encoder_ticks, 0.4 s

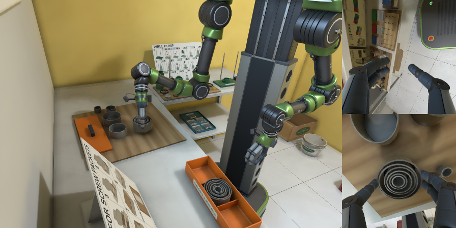R joints 22 2 117 40 -103 119, 464 -304 871, 0 -1 -100, -59 -81 0, 86, tips 0 -51 145, 12 51 146, -12 52 146. L joints -15 -45 135 0 -103 1, 218 183 779, 44 -11 -89, -86 22 -46, 40, tips 0 29 145, 12 -28 147, -12 -28 147. Torso joints 597. Base. Camera 1026 439 1450, -62 -60 -51, -71 70 4
2299,2066,3378,2498,877,3398,86,0,-51,145,12,51,146,-12,52,146,1873,1535,3586,2051,877,2058,40,0,29,145,12,-28,147,-12,-28,147,597,0,0,2048

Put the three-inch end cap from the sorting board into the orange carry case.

2193,2084,3457,2478,853,3532,71,0,-21,141,12,26,144,-12,26,144,1874,1535,3586,2051,877,2057,39,0,29,145,12,-28,147,-12,-28,147,597,0,0,2048
